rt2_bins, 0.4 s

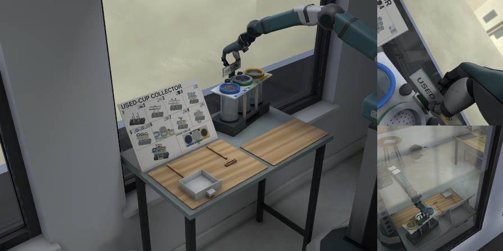R 130 -762 277, -13 -7 -99, 26 -96 3, 25, tips 15 27 125, 21 66 125, 4 67 126. Base. Camera 1608 530 1077, -59 -64 -50, -72 69 -3

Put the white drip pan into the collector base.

0 125 133 153 128 128 127 189 128 128 128 128 128 128 128 128 128 128 128 128
